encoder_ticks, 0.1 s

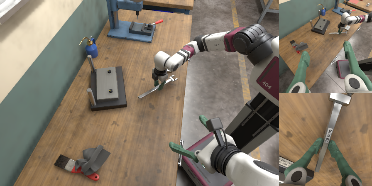R joints -11 52 113 51 -94 13, 298 -454 46, 1 0 -100, -3 100 0, 19. L joints 74 12 54 -107 102 -39, 526 -43 414, -7 -81 -59, -97 -9 23, 100. Torso joints 846. Camera 762 72 900, -32 -51 -80, -84 54 0
1922,2640,3339,2629,980,2199,19,2884,2187,2661,835,3203,1605,100,846

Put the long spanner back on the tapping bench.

1933,2586,3298,2579,979,2164,0,2884,2188,2662,836,3204,1605,100,847
